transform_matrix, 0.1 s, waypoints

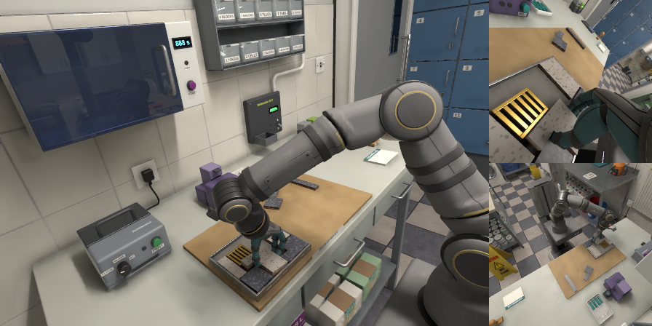R 400 167 41, 0 14 -99, -1 -99 -14, 45, tips 14 11 105, 18 68 105, 3 68 105. Base. Camera 61 484 494, 69 -59 -41, -69 -72 -13
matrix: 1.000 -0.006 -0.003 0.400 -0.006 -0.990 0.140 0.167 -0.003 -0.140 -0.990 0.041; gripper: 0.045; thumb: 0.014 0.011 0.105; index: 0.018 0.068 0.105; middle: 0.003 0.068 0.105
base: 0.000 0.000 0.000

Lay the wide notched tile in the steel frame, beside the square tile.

matrix: 1.000 -0.005 0.003 0.400 -0.006 -0.991 0.133 0.167 0.003 -0.133 -0.991 0.042; gripper: 0.031; thumb: 0.013 0.011 0.105; index: 0.018 0.068 0.106; middle: 0.003 0.068 0.106
base: 0.000 0.000 -0.001
